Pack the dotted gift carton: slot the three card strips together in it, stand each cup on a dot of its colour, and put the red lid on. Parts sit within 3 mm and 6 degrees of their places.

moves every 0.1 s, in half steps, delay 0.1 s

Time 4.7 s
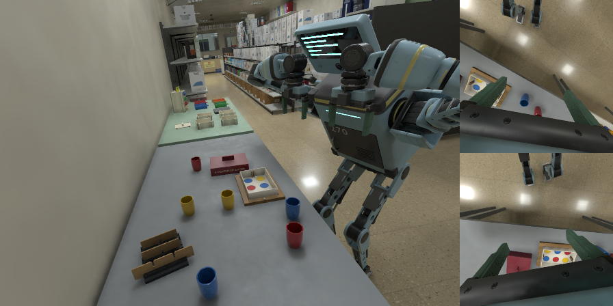C525 R564575488501600500546500411110e535536558 L589570419501600500547500412110e645536370

hold
R500494500e493510493 L500494500e490510497
R500482500e484522484 L502482500e477520493
R500468500500500502500e481520475 L500468500e469518493
R500456500e486510474 L500454500500500502500e468508497
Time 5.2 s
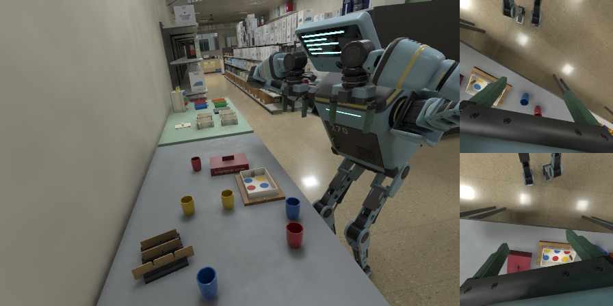C525 R564572488500600500546500411110e533538556 L590567419501600500547500412110e642538369

R502446500e491498476 L502446500e469498502
R502444500e497488479 L502446500e479484505
R500452500500500502500e500482486 L500454500e491470507
R500456500e503480490 L502456500498500500500e501460506
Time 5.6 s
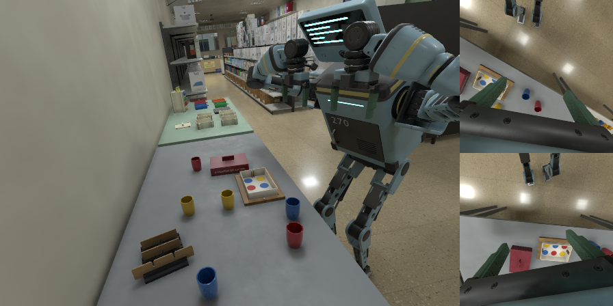C525 R564560488499600500546500411110e532536550 L590554419500600500546500411110e636536370

R502460500e505478493 L502458502e505458507
R500464500500500500500e505480495 L500462502e507462505
R500464500e507480497 L500464500e509462505
R500462500e510474501 L498464500e511460508
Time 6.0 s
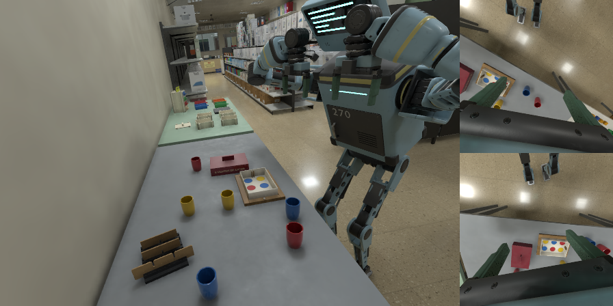C525 R565551488499600499546500411110e533532549 L590545419500600499546499411110e638527371

R498468498500500498500e513466508 L498468500e513460508
R498484500e512476512 L496486497502500498500e513474506
R496500499500500498500 L496502497
R496504497500500498500
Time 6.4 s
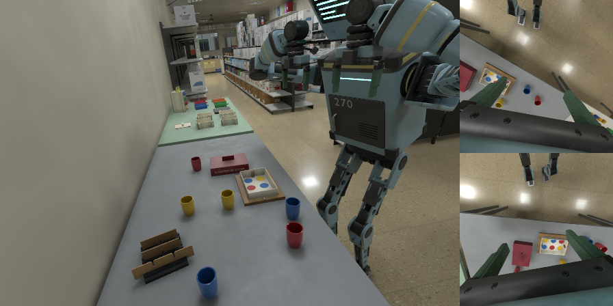C525 R564546488500600499546499411110e535526551 L589541419500600500546500411110e640521372

L500506498500500498500
L500492500
hold
hold
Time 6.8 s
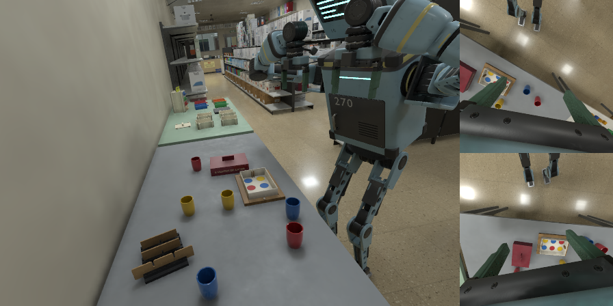C525 R564547488501600500545499411110e535527550 L589542419501600500546500411110e640522372

B505502497
B514506493
B523510489
B532514484
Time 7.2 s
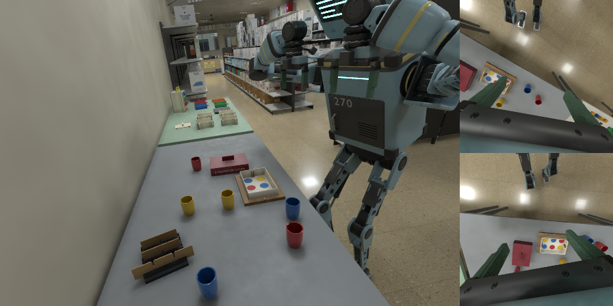C525 R561547486500600499544499410110e532527548 L585541416501600500545500411110e634521368

B540517480
R498500498 B547520476
B552522474
B557524471
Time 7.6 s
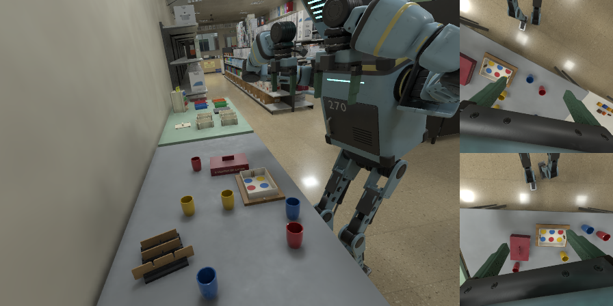C525 R546547476501600500538499407110e522527540 L565542405501600500539500408110e611521354

B561526470
B563526468
B563526468
B562526468
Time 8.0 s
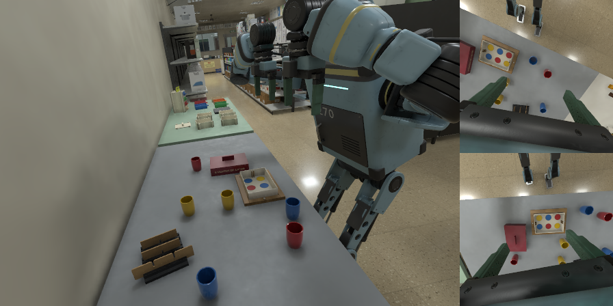C525 R524547463501600500529499404110e507527531 L536542391501600500530500405110e577521337

B560525470
B558524471
B553522473
B547520476
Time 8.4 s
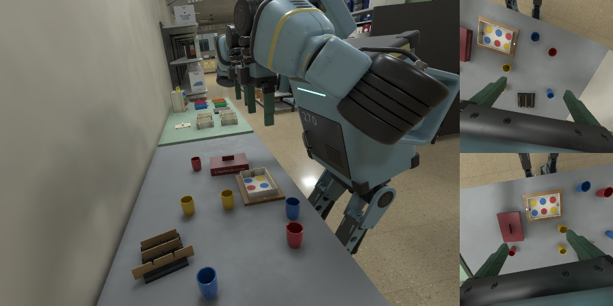C525 R503547454501600500520500402110e492527523 L509542381501600500521500402110e545521323

B539517480
B532514484
B523510488
B515506493
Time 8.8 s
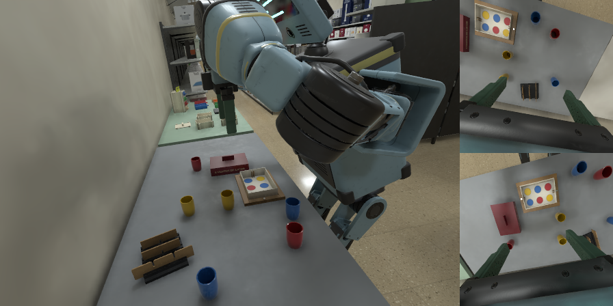C525 R490547450501600500515500401110e483527519 L492542377501600500516500401110e526521317

hold
hold
hold
hold
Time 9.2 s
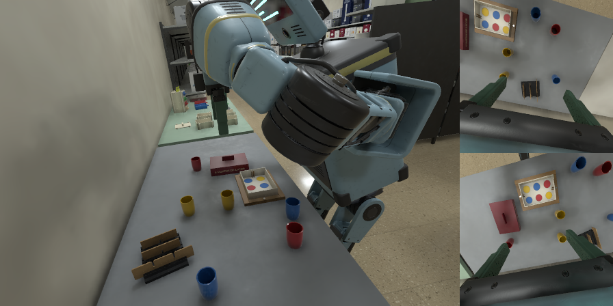C525 R490547450501600499515499401110e482527519 L491541377501600500516500401110e524521317

hold
hold
hold
hold
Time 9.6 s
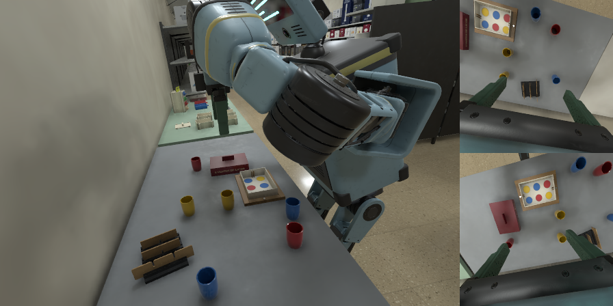C525 R489547450501600500515499401110e482527519 L491542377501600500516500401110e524521317

R492514511500504500460e505498519 L490516497500498500460e507498495
R479532521500510500460e512496542 L475536488500496500460e514500490
R464552535500518500462e523494564 L458558482500494500460e514498486
R455566546500524500500e531490575 L445576478500492500460e514496488
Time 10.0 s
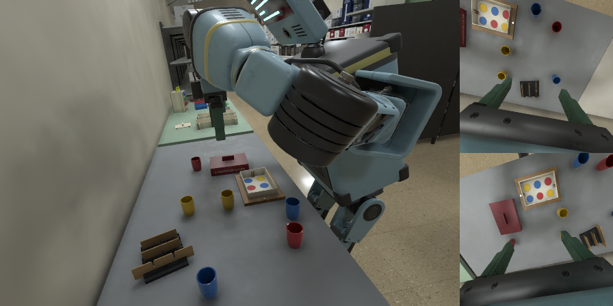C525 R485554454500600500507500400077e484526527 L486549374501600500518500402077e526521315

R450576553500526500500e534496574 L439586475500490500460e503514492
R445578555500526500500e529516563 L437588472500490502461e493532493
R445580555500528500500e522534554 L437590472500490502500
R445580555500528500500 L437590472500490502500
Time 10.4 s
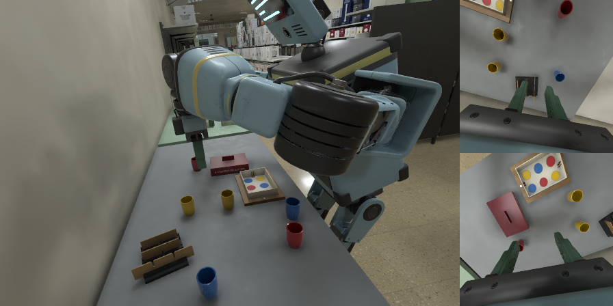C525 R474571466501600500487500401068e490530541 L473568369501600500526499403024e525527314

R445578555500526502500 L437588474500492502500
R445582557500526500500 L437592472500492502500
R447580555500528500500 L437590474500490502500
R445578555500528502500 L437590472500490502500
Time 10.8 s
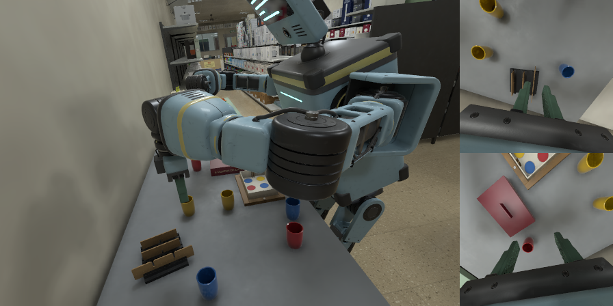C525 R462589479501600500467500406068e495539548 L459588363501600500532499405024e521536316

R445580555500528502500 L437590472500490502500
R445580555500528500500 L437592472500490500500
R448576551500526500500 L441588477502490500500
R453570548500524502500 L446582480502492502500
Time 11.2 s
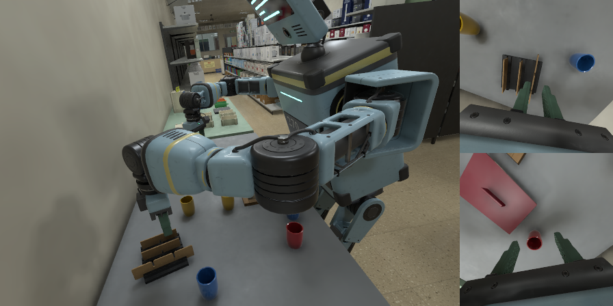C525 R451606490501600500449500414068e497546552 L446608357501600500539500408024e515546323

R464554537500518502500 L466566487500496502500
R476534525500512500500 L486544496
R488516510 L496520499
hold
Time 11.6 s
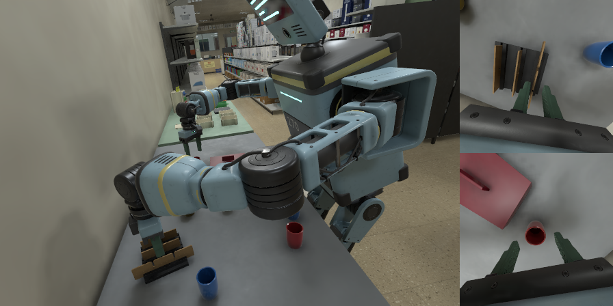C525 R445615496501600500440500420068e498550552 L442618355500600500541500409024e512551327

L500500502
hold
hold
hold
L500510502
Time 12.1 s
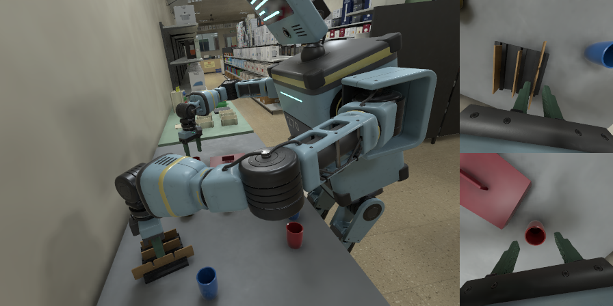C525 R445615496500600500441500420068e498550552 L442618355500600500541500409024e512551327

L502524502
R500500502 L502538502
L500540502
L500534502
